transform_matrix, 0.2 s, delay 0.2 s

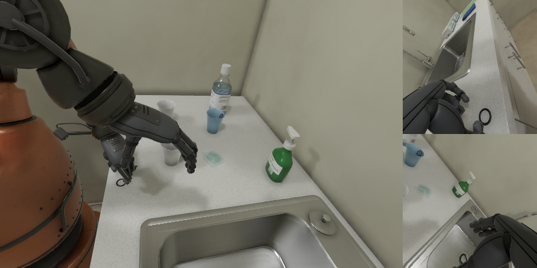R 460 -231 216, 0 0 -100, 100 0 0, 81, tips 13 -10 103, 18 89 104, 3 90 105, -11 90 102. L 368 -98 27, 1 -2 -100, -59 80 -2, 23, tips 14 -15 90, 14 -65 92, 5 -37 62, -8 -34 55. Camera 456 -447 443, 25 75 -61, 97 -22 12
right matrix: -0.001 1.000 0.000 0.460 1.000 0.001 0.000 -0.231 0.000 0.000 -1.000 0.216; gripper: 0.081; thumb: 0.013 -0.010 0.103; index: 0.018 0.089 0.104; middle: 0.003 0.090 0.105; ring: -0.011 0.090 0.102
left matrix: -0.805 -0.593 0.010 0.368 -0.593 0.805 -0.023 -0.098 0.006 -0.024 -1.000 0.027; gripper: 0.023; thumb: 0.014 -0.015 0.090; index: 0.014 -0.065 0.092; middle: 0.005 -0.037 0.062; ring: -0.008 -0.034 0.055

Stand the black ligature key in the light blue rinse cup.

left matrix: -0.818 -0.575 0.009 0.368 -0.575 0.817 -0.024 -0.099 0.006 -0.024 -1.000 0.027; gripper: 0.024; thumb: 0.014 -0.014 0.090
